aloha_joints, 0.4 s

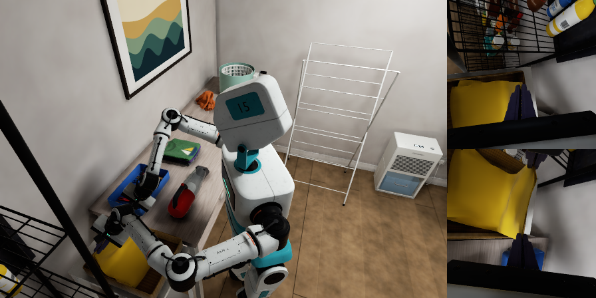R joints 115 20 -119 100 75 -71 24, 572 -122 156, 52 -18 -84, 71 -46 54, 3. L joints 89 15 -87 73 62 -69 -57, 672 29 157, 55 -11 -83, 71 -46 53, 3. Torso joints 401. Base. Camera 321 696 1111, -17 -76 -62, -97 23 0
[1.553, 0.261, -1.525, 1.277, 1.088, -1.205, -0.996, 0.02, 2.004, 0.357, -2.083, 1.754, 1.312, -1.231, 0.416, 0.02, 0.401, 0.000, 0.000, 0.000]

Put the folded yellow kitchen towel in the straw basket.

[1.554, 0.337, -1.550, 1.385, 1.099, -1.203, -0.978, 0.00, 1.990, 0.319, -2.068, 1.785, 1.314, -1.256, 0.496, 0.01, 0.402, 0.000, 0.000, 0.000]
